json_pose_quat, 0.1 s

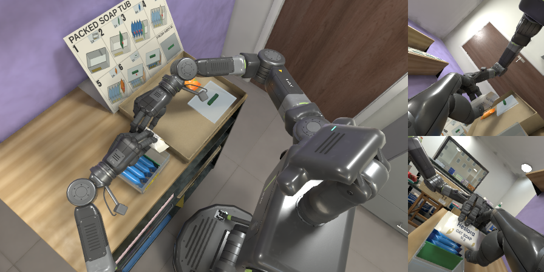R 478 -89 993, 12 56 -82, 18 80 58, 51, tips 15 13 125, 24 79 126, 7 79 125, -10 42 56, -22 42 51. L 440 -59 1000, -19 -81 -55, 16 53 -83, 17, tips 15 -31 124, 24 -63 125, 6 -63 125, -9 -40 59, -21 -40 53. Base. Camera 232 237 1733, 9 -47 -88, -90 -42 13
{"right": {"position": [0.478, -0.089, 0.993], "rotation": [0.031, 0.104, 0.948, 0.301], "gripper": 0.051, "thumb": [0.015, 0.013, 0.125], "index": [0.024, 0.079, 0.126], "middle": [0.007, 0.079, 0.125], "ring": [-0.010, 0.042, 0.056], "little": [-0.022, 0.042, 0.051]}, "left": {"position": [0.440, -0.059, 1.000], "rotation": [0.046, -0.115, -0.874, 0.470], "gripper": 0.017, "thumb": [0.015, -0.031, 0.124], "index": [0.024, -0.063, 0.125], "middle": [0.006, -0.063, 0.125], "ring": [-0.009, -0.040, 0.059], "little": [-0.021, -0.040, 0.053]}, "base": [0.000, 0.000, 0.000]}

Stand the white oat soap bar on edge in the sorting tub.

{"right": {"position": [0.477, -0.091, 0.999], "gripper": 0.056, "thumb": [0.015, 0.011, 0.125], "index": [0.024, 0.082, 0.126], "middle": [0.007, 0.081, 0.125], "little": [-0.022, 0.041, 0.051]}, "left": {"position": [0.440, -0.056, 1.002], "rotation": [0.046, -0.116, -0.876, 0.466], "gripper": 0.003, "thumb": [0.016, -0.047, 0.119], "index": [0.023, -0.054, 0.123], "middle": [0.006, -0.057, 0.122], "ring": [-0.009, -0.040, 0.058]}}
